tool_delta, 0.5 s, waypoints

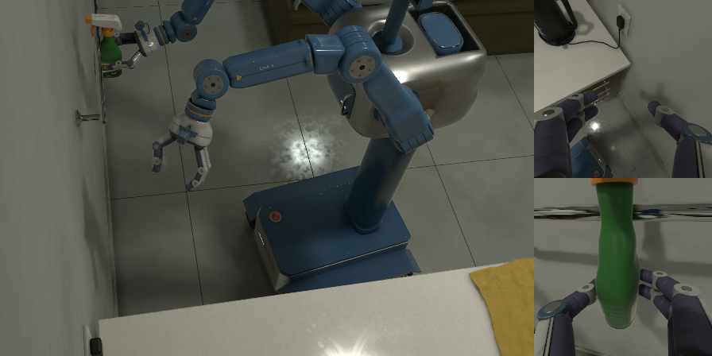R -310 1425 1344, -89 25 -38, -40 -3 92, 46, tips 0 -36 145, 12 28 147, -12 27 146. L -74 1191 784, -29 81 -51, -91 -7 40, 69, tips 0 44 146, 12 -43 147, -12 -43 147. Camera 1508, 9 83 55, 99 -11 0

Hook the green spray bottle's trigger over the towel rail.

R477501511500500500485t500520495i500483495m500485496 L500499499500500500501t500500500i500500500m500500500
